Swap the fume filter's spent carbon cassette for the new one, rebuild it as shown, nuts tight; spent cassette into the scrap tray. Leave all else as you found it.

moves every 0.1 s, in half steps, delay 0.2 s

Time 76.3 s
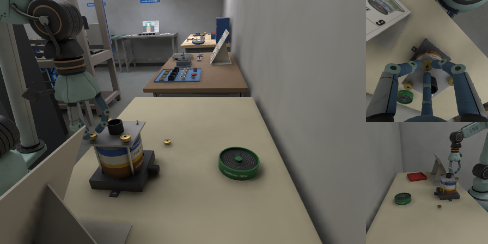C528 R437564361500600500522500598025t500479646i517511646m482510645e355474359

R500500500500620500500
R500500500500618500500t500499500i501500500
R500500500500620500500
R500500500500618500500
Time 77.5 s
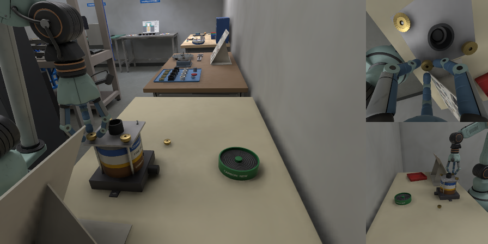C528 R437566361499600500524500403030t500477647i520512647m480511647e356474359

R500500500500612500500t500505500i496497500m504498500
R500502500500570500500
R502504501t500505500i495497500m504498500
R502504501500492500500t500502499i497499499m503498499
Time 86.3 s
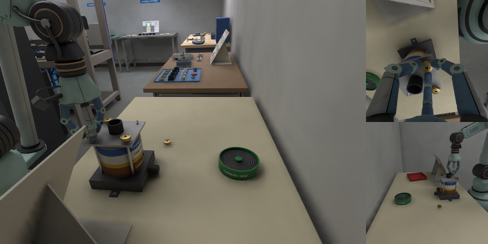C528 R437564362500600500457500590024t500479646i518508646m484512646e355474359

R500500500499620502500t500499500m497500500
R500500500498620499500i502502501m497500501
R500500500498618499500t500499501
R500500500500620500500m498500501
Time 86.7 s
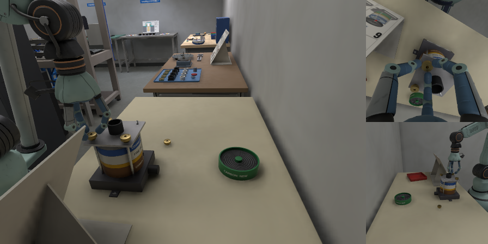C528 R437564362500600500543500590028t500478646i519510646m482512646e355474359

R500500500500620500500t500499500i500501500
R500500500500618500500
R500500500500620500500
R500500500500620500500
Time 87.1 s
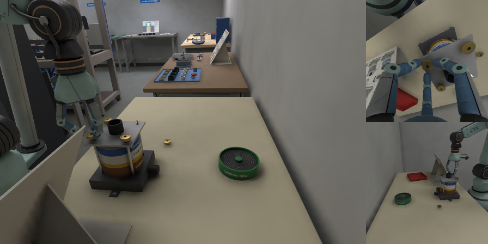C528 R437564362500600500597500523030t500477647i520511647m480512647e355474359

R500500500500618500500
R500502500500618500500
R500506500500618500500
R500510500499618502500
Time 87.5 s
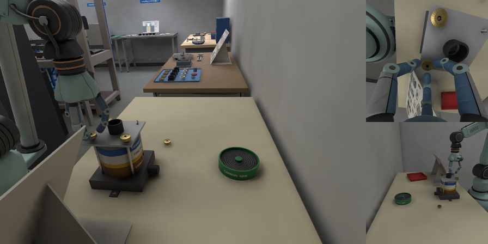C528 R437564362500600500579500438031t500476646i520511647m480512647e355474359

R500508500499618502500
R500504500498620499500
R500502500498620499500
R500500500498610499500t500505500i496498500m504497500
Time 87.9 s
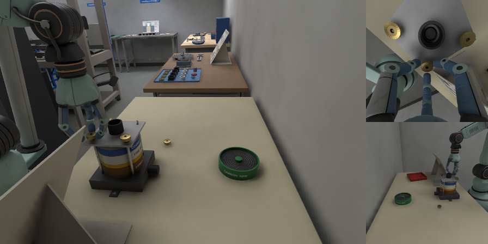C528 R437565362500600500502500400031t500476646i520511647m480512647e356474359

R502502501500570500500
R502504501t500505500i496498500m504497500
R500504500500492500500t500502499i497498499m503498499
R500502500500472500500t500509496i489493494m512493494
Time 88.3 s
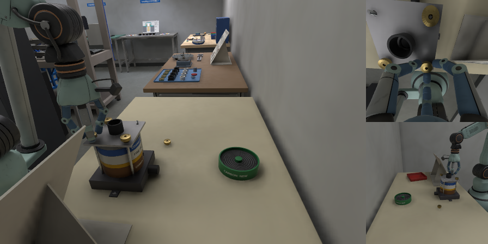C528 R437566362500600500442500419024t500480647i517510647m483510647e356474359

R500500500500436500500t500516492i480488488m521488487
R500500500500402500500t500517491i479488486m522488486
R500500500500386500500t500516492i481488488m521490487
R500498500500380500500t500517491i479487486m523488485
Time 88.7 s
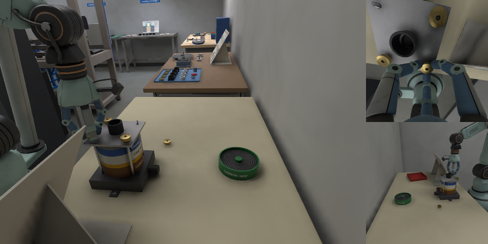C528 R437566362500600500472500404020t500482646i515509646m484508646e356474359

R500498500502382501500t500519489i477485484m525487483
R498498499502380501500t500521489i476484483m527486482
R498498499503382499500t500520489
R498498499501382498500
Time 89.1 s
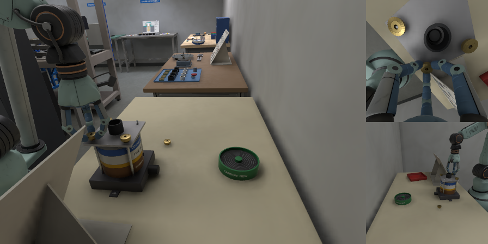C528 R437566362500600500556500417019t500482645i515509645m484508646e356474359

R500498500500382500500
R500498500500380500500
R500498500502380501500
R498496499500382500500
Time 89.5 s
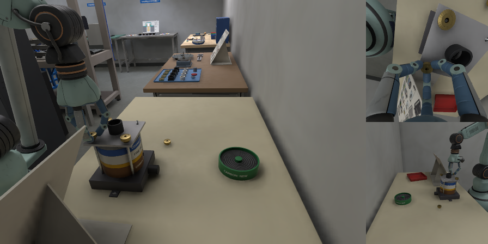C528 R437566362500600500600500491019t500482645i515509645m485508646e356474359

R500494500500382500500
R500496500500382500500
R500498500502382501500
R500498500500388500500
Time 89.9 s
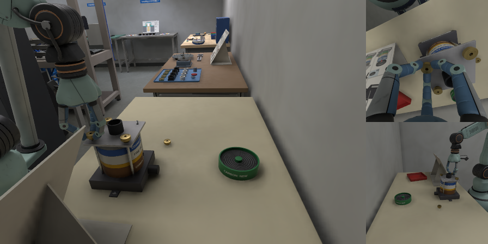C528 R437565362500600500571500571019t500482645i515508645m485509646e356474359

R500500500500430500500
R500500500500476500500
Rt500518490i477487485m523487485
Rt500514493i482490489m518490489
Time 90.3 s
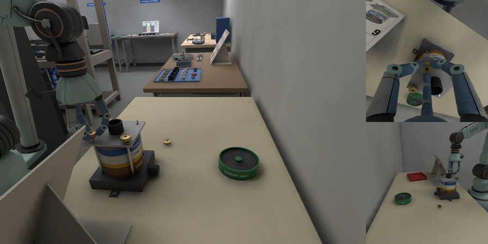C528 R437565362500600500514500599019t500482645i515508645m485509646e356474359

R500496500500504500500t500512494i484491491m516491491
R503472499500514500500t500510495i487492492m514492492
R511448498500528500500t500509496i489493494m512493494
R539452492500550500500t500508497i490494495m511494495
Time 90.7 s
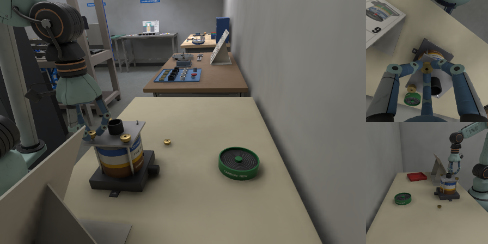C528 R437564362500600500516500599019t500482646i515509646m485509646e355474359

R571472487500570500500t500509496i489493494m511494494
R604488480499578502500t500510495i488493493m512493493
R623498475500578500500t500511495m513493493
R632506474498580499500t500510495
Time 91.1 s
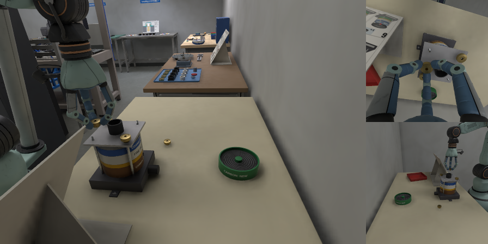C528 R448555360500600500554500584020t500481646i516509646m484508646e368473360

R632516474498580499500t500510496i489493494
R620544478498580499500m512494494
R599574481499580497500
R568596487499578497500t500509496
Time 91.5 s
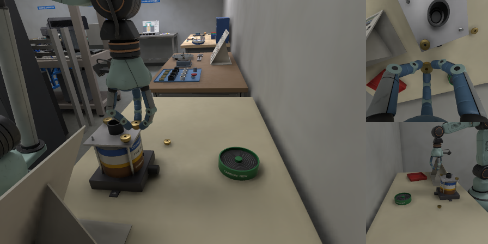C528 R476557354499600500592501539020t500481646i515509645m485509646e396478359

R542612491499580497500
R522618495498578496500i489494495
R508618498498578496500
R502608501498578499500
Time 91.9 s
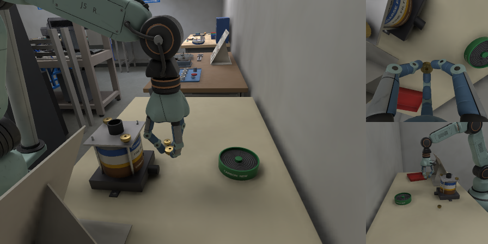C528 R490579351499600501598501479020t500481646i516508645m485509646e412485358

R497592501500574500500
R497564501499546497500
R497536501499516497500t500507497i492495496m508495496
R497516501t500502499i497498499m503498499
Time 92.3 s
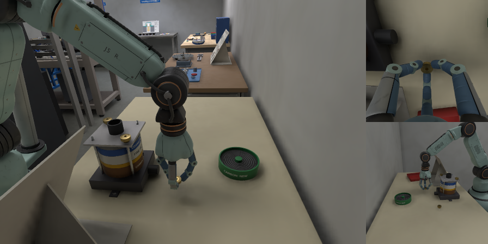C528 R490601351499600500573501432020t500481646i516509646m485509646e420490357

R500504500t500499500i501501500m499501500
Rt500497500i502501500m498501500
Rt500498500
hold
hold
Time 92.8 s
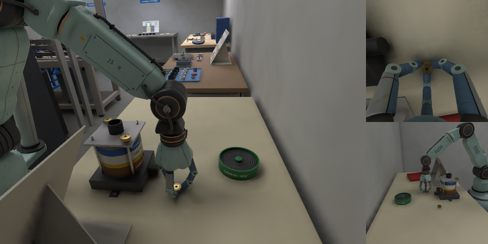C528 R490604351500600500571500429025t500479646i518510646m482510646e421490357

Ri501501500m499501500
Rt500499500m498501500
Ri502501501
hold
Rm499501501
hold
hold
Rt500499501
hold
R500502500
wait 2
R500500500t500497500i503502500m497502500
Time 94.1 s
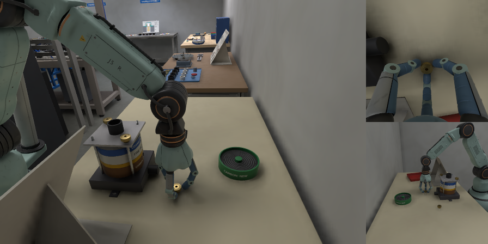C528 R490604351500600500571500430030t500477647i520511647m480512647e421490357

R500498500m496502500
R500494500m497502500
R500486500500502500500m499500500
R500466500500506500500
R500442500500510500500
R500418500500518500500
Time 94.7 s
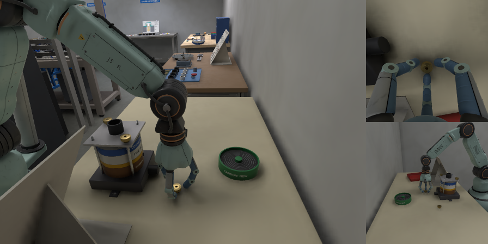C528 R490602351500600500570500429037t500474647i523513647m477513647e419489357

R499398502500524500500t500502499i499499499m502499499
R492388505499526502500t500505498i494497498m506497498
R485390509499526502500t500501500i499500500m501500500
R471394519500526500500t500503499i496498499m504498499
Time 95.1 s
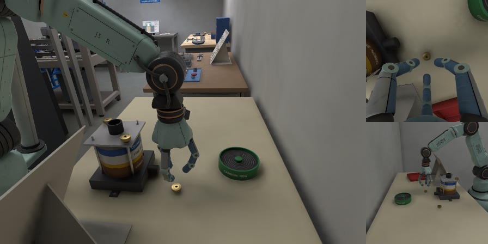C528 R490583351501600500559500419035t500475646i522512646m478513646e410484358

R453404532502524501500t500499501i502501501m499501501
R431424548501524503500
R411448559499526502500m498501501
R400474566500526500500
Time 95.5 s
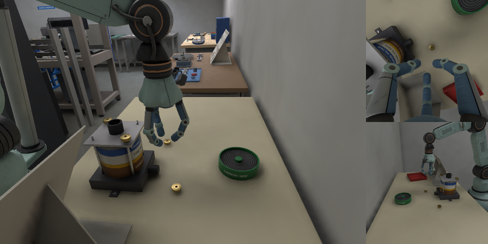C528 R482561357501600500543500410030t500477646i520511646m480512646e395478360

R395490570502526501500
R394498572501526503500
R399502568501526503500
R413502556502526501500
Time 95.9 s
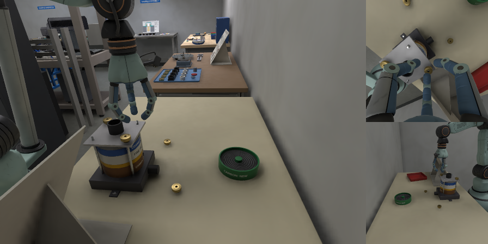C528 R460556371501600500525499403033t500476647i521512647m479512647e374474358

R434504543502526501500
R456514531501524503500
R471522522501522503500
R485516512502514501500
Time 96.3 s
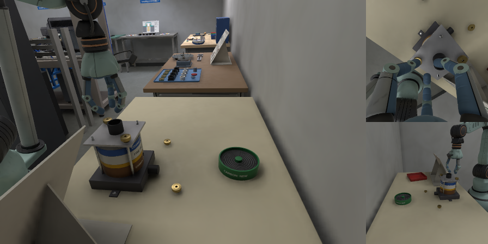C528 R443556382501600499505499400033t500476647i521512647m479512647e364474352

R492508505502506501500
R496504502502502501500
hold
hold
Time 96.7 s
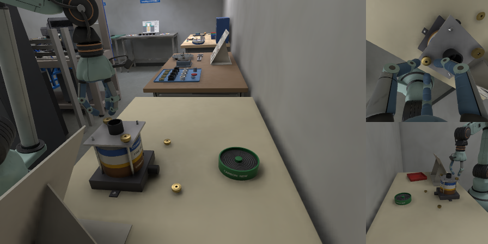C528 R440559384500600500497500400033t500476647i521512647m479512647e364474351

hold
R501514498
R501530498
R500536500
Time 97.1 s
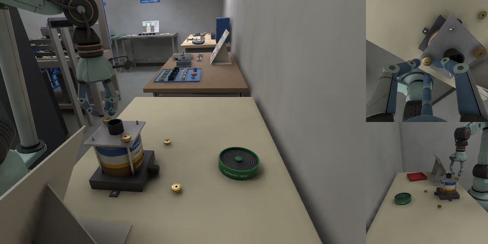C528 R440560384500600500496500400033t500476647i521512647m479512647e364474351

R500534500t500505500i496498500m505497500
R500520500
Rt500505500i496498500m505497500
R500500500t500501500i496497500m504498500
